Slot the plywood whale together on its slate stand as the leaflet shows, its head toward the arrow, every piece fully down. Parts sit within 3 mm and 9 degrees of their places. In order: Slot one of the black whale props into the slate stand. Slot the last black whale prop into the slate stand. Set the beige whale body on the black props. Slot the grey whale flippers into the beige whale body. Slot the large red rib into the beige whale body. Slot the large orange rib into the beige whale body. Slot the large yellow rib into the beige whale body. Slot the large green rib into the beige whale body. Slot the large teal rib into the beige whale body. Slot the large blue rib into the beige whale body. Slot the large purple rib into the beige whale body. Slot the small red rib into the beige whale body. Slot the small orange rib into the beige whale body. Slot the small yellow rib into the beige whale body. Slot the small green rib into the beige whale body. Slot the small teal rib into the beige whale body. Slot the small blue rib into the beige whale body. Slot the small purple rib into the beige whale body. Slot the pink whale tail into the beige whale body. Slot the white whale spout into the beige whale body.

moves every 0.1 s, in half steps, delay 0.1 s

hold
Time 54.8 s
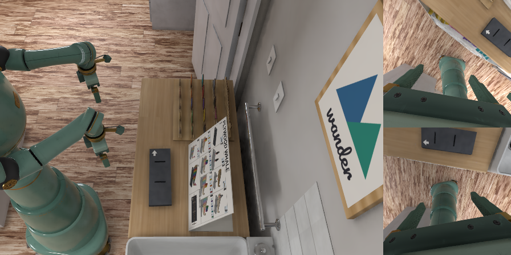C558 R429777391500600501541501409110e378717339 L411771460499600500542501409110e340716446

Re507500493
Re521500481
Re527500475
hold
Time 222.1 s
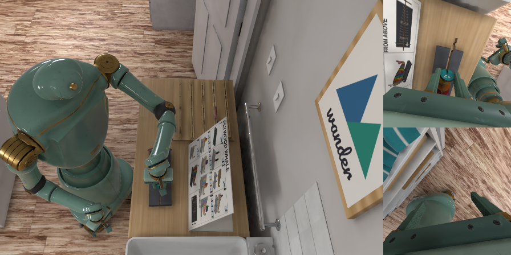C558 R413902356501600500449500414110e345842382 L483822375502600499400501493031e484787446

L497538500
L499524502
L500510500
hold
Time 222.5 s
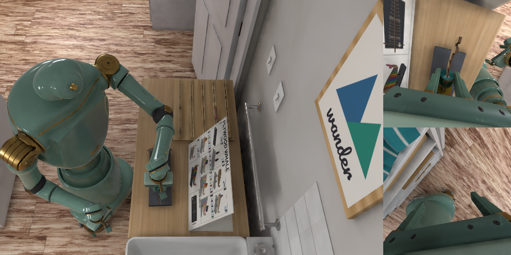C558 R413902356501600500449500414110e345842382 L483830375502600499400501493031e482793446

hold
hold
L499498502500500500515
L499498502500500500510
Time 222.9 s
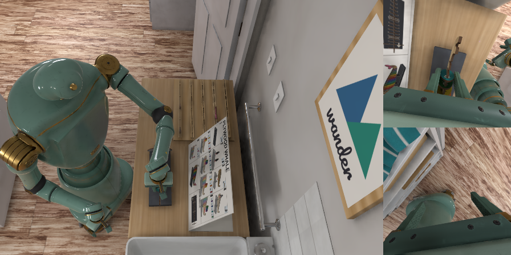C558 R413902356501600500449500414110e345842382 L483831375502600499400502493036e482794446

hold
hold
L500488500
L500464500
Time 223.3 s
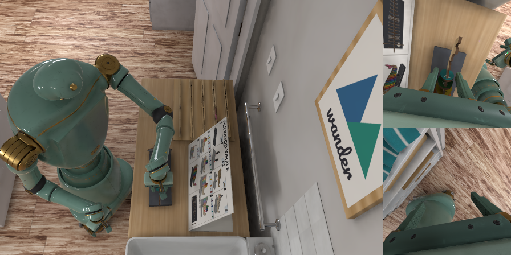C558 R413902356501600500449500414110e345842382 L483830375502600499400501493041e482794446

L501438506500496500500
L502420514500492500500
L510428541500478500503
L518452582502458501500e546456577
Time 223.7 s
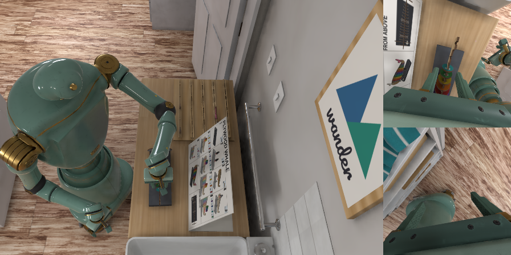C558 R413902356501600500449500414110e345842382 L484819376502600498400502490041e485785447

L525480613500444503495e547474607
L527496625500436503500e540480624
L526502629502434504500e529480628
L525504628503434502500e518480628
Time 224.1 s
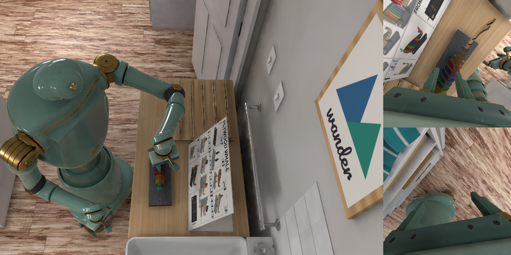C558 R413902356501600500449500414110e345842382 L489813397502600498411501455039e495778467

L526502626503434502500e506482629
L529502626502434501500e495482629
L528502627502434501500e483482628
L526502629500434503500e470484628
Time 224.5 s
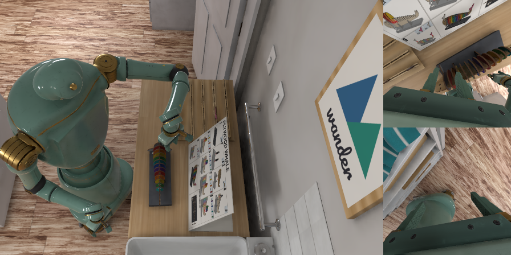C558 R413902356501600500449500414110e345842382 L495813423502600499441500419039e497774494

L526506626500434503500e459486623
L527512625502434501500e451490615
L523536607502444501500
L516574575502460501500
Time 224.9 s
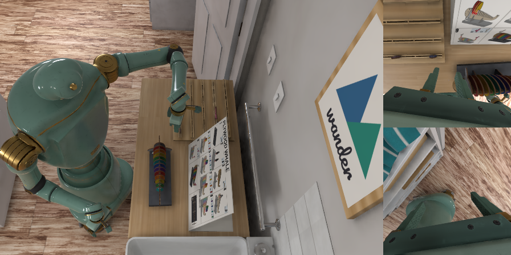C558 R413902356501600500449500414110e345842382 L501815449502600499485499401039e489772520

L507592542502478501500
L503582517
L499558504
L498536499
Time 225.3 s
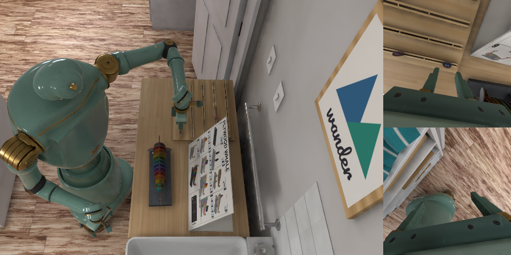C558 R413902356501600500449500414110e345842382 L503831460501600500504500400039e483776529

L500518500
hold
hold
hold
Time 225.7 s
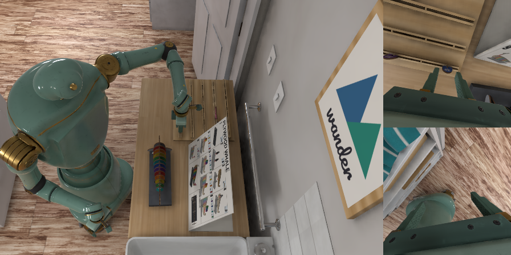C558 R413902356501600500449500414110e345842382 L503837460501600500504500400039e483778529

L498514499
L500528500
L500536500
L498532499
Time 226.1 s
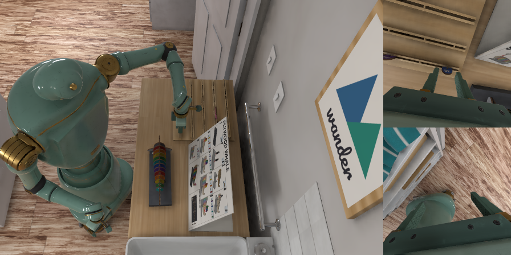C558 R413902356501600500449500414110e345842382 L503840460501600500504500400039e483779529

L497524500
L499514502
hold
L500500500500500500492
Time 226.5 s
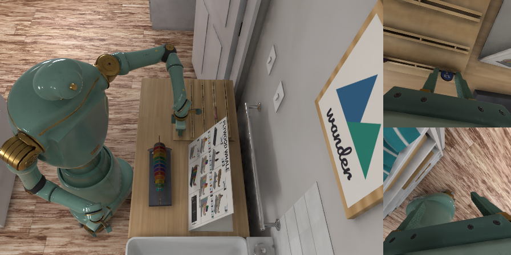C558 R413902356501600500449500414110e345842382 L503845459501600500504500400039e482782528

hold
L500498500498500499492
hold
L500500500500500500492
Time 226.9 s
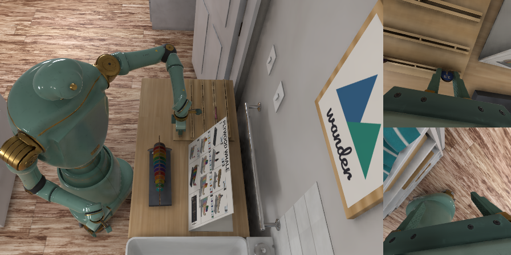C558 R413902356501600500449500414110e345842382 L503845459501600500504500400028e482782529

L498500499
L498496499
L499476502
L500452500
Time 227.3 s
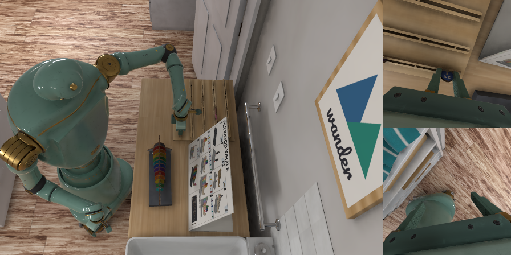C558 R413902356501600500449500414110e345842382 L503844459501600500504500400028e482781529

L500428500
L500412500
L500402500
L499404494502502501500
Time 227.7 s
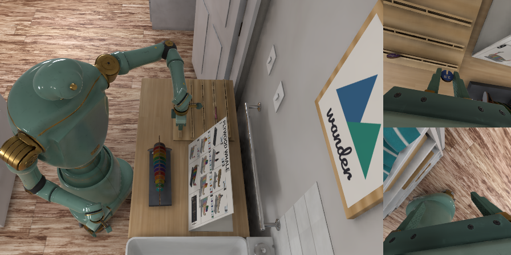C558 R413902356501600500449500414110e345842382 L503831459501600499504499400028e483776530

L493418468502516501500
L486434436502532501500
L479460405500546500500
L477482388500556500500
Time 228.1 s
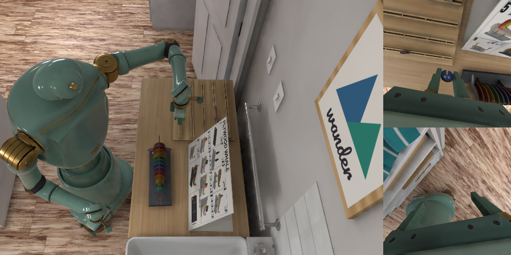C558 R413902356501600500449500414110e345842382 L502814453501600500493500400028e487771523

L473492378500560500500
L475494377498562499500
L473494378497562500500e522516376
L473494378497560500500e510518375
